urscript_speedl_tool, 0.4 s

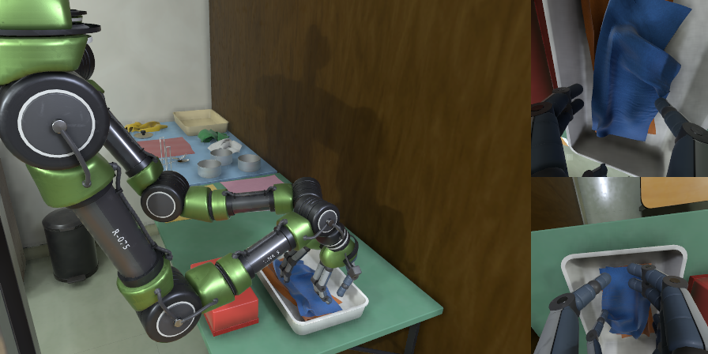R 180 638 780, -2 100 0, -92 -2 -40, 23, tips 0 -21 145, 12 19 147, -12 19 146. L 122 670 889, -24 97 -10, 89 26 39, 100, tips 0 60 146, 12 -58 146, -12 -58 146. Base. Camera 1523, 1 40 92, 100 -3 0

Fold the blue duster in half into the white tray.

speedl(in_tool([0.007, 0.024, -0.019, 0.00, 0.02, 0.00]), a=5) # right
rq_move(209) # right
set_thumb([0.000, 0.000, 0.000]) # right
set_index([0.000, 0.000, 0.000]) # right
set_middle([0.000, 0.000, 0.000]) # right
speedl(in_tool([0.006, 0.006, -0.040, -0.02, -0.01, -0.04]), a=5) # left
rq_move(100) # left
set_thumb([0.000, -0.028, -0.002]) # left
set_index([0.000, 0.030, 0.000]) # left
set_middle([0.000, 0.033, 0.001]) # left
set_base([0.000, 0.000, 0.000])
